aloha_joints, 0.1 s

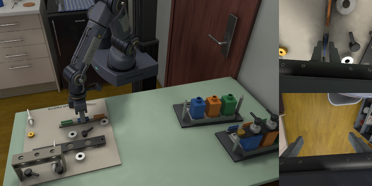R joints 20 -22 18 115 -13 86 -2, 252 -279 305, 0 0 -100, 0 100 0, 110. L joints 27 25 -6 109 -24 38 -26, 371 416 39, 0 0 -100, 20 98 0, 16. Torso joints 532. Base. Camera 510 1196 775, -37 -69 -62, -88 47 1
[0.470, 0.429, -0.109, 1.906, -0.419, 0.658, -0.455, 0.15, 0.353, -0.389, 0.317, 1.999, -0.230, 1.496, -0.042, 1.00, 0.532, 0.000, 0.000, 0.000]

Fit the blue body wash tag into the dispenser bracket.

[0.469, 0.438, -0.113, 1.910, -0.424, 0.644, -0.449, 0.15, 0.354, -0.389, 0.317, 1.999, -0.231, 1.496, -0.042, 1.00, 0.532, 0.000, 0.000, 0.000]
